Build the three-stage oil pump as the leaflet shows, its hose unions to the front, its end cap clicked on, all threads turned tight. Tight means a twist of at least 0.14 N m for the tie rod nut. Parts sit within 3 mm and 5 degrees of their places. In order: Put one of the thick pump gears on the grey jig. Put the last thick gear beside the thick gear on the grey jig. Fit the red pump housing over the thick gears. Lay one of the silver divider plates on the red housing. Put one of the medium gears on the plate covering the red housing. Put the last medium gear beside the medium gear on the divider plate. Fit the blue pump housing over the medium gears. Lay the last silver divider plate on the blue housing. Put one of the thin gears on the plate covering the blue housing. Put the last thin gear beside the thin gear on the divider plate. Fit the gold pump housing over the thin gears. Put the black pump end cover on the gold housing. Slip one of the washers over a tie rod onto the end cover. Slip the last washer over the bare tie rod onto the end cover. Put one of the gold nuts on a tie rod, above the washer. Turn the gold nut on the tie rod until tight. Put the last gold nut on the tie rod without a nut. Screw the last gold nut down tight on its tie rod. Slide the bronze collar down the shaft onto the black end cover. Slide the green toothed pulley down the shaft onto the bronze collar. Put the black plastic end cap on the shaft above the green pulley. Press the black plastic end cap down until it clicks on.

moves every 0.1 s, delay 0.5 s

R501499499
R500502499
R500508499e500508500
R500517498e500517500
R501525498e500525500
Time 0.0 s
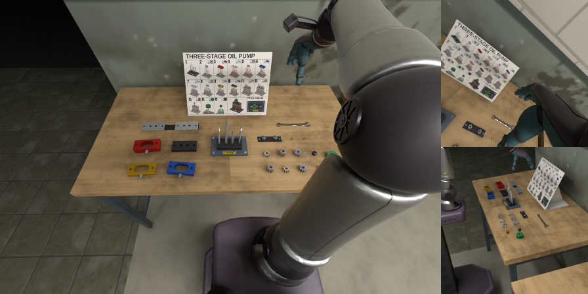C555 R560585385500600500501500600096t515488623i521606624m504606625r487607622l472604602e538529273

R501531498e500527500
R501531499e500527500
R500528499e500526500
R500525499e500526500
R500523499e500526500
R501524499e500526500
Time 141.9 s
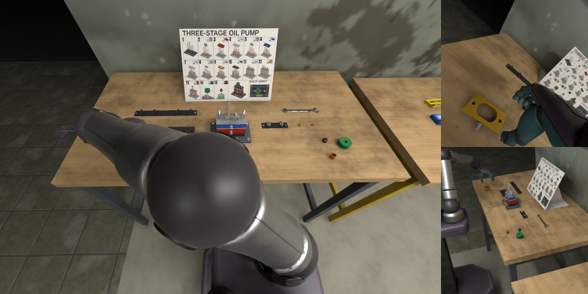C555 R427631342500600500492500600070t515504625i521589625m504589625r488590621l473588609e496544266

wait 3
R499506500500501500500
R496514500
R495525500
R495529500
R498527500500500501500
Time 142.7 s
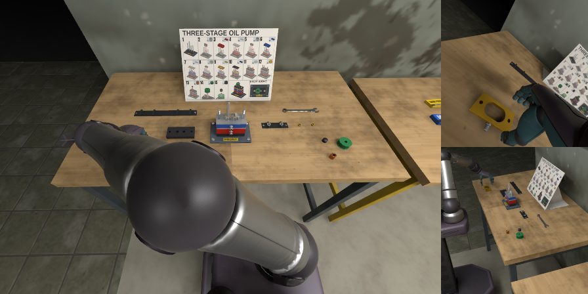C555 R426635342500600500492500600070t515504625i521589625m504589625r488590621l473588609e495544266

R500520500
R501511499
R501504499
hold
hold
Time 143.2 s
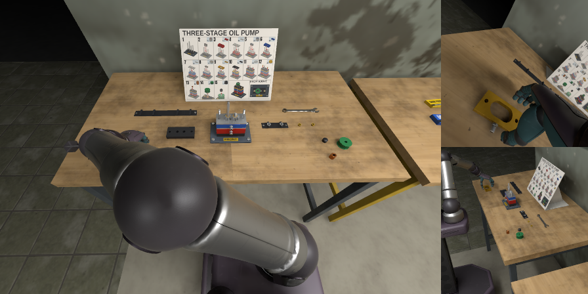C555 R424644342500600500493500600070t515504625i521589625m504589625r488590621l473588609e489548266

hold
Rt500511500i500487500m500488500r500488500l499491500
hold
Rt500510500i500488500m500488500r500488500l500492499
Rt500509500i500499500m500495500r500495500l500499499
Rt501507500i500497500m500499500r500498500l500497500
Rt502525495i500488498m500495498r500498500
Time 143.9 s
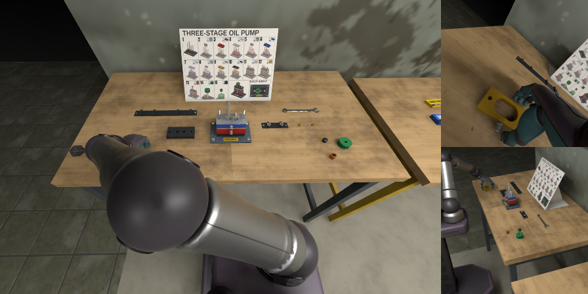C555 R424647342500600500493500600070t515504625i521589625m504589625r488589621l473588610e488549266

Rt503540488i499478495m500490497r500495499
Rt503544485i499476494m500488496r500494499
Rt503545484i499472493m500484496l500497500
Rl500496500
Rt502543485
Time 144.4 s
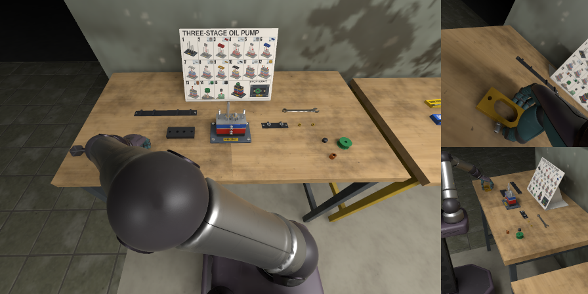C555 R424647342500600500493500600050t515513625i521578626m504578626r488578622l473578609e488549266

Rt501540487i500474494m501486497
Rt500536489i500478495m501487497
Rt500532491i500480496m501489497r501496499
R501496499t499527494i500483497m501490498
R501490499t499526494
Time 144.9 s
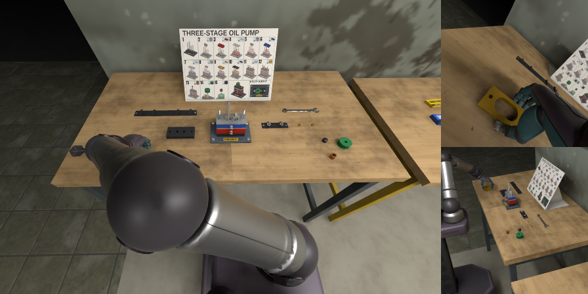C555 R424647342500600500493500600047t516515625i520578625m503578625r487577622l473573610e488549266

R501481500m500491498r500497500
R502470500i500484497
R510462503t500530493i500482497m500490498
R524455507t501535491i499480496m500489498r500495499
R539456512500501500500t501537489i499479495m500488497
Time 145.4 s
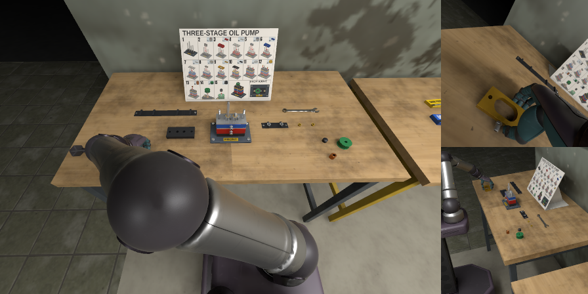C555 R424647342500600500493500600048t516514625i521578625m504578625r488577621l473572610e489549266

R549460516t501537490
R555466517499502500500t501536490
R557469518
R558469518t501535491i500480496m501489498
R557469518500501501500
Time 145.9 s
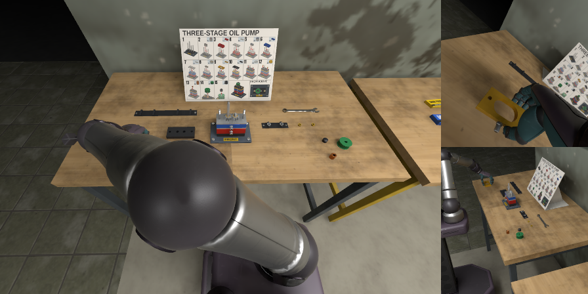C555 R431631344500600500494500600048t515514624i521577626m504577626r487577621l473572610e499542266

R557469518t501533491i500481496
R557469518500502501500t501532492i499482496m500490497r501496500
R557470518
R557470518500502500500t500531493
R559473519
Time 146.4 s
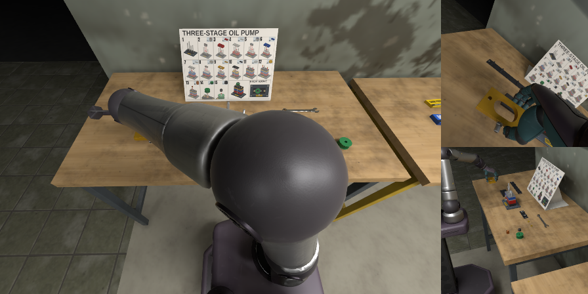C555 R454618351499600499495501600048t515514624i521577626m504577626r487577621l473572610e518534266

R560478519
R562486519
R563493519t501532492r500496499
R564498520
R564500520501501500500t501533492
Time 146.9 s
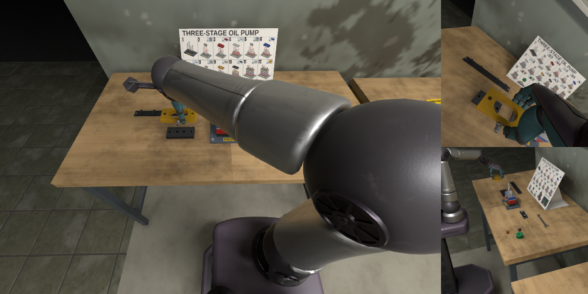C555 R478605360498600499498501600048t514514624i521577625m504577625r488577622l473572610e535531264

R558508518t502535491i500481496
R547521514
R532528510
R516525505
R507515501
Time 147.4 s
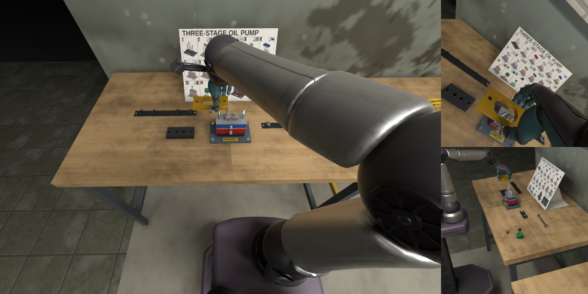C555 R505602368498600499498501600048t514514624i521577625m504577625r488577621l473572610e542530261

R501506499
hold
hold
R501499499
R501499499
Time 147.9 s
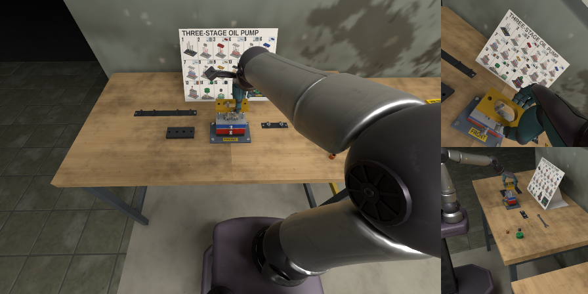C555 R518611373498600500499500600048t514514624i521577625m504577625r488577621l473572610e539530263

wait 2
R501500499500499501500
R501501499500498502500
R501502500501498503500
R501503500
R501504499
R500504499
R500504499
